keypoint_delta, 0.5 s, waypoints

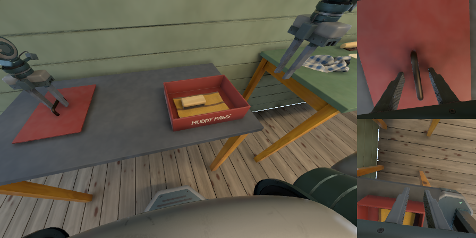R 414 258 435, 0 100 0, 22 0 -98, 34. L -597 421 420, 0 100 -1, 98 0 22, 56. Base. Camera 460, 0 79 62, 100 0 0

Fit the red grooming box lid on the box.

R501500500499501500499501500 L500499500445499488555499512 B500500500
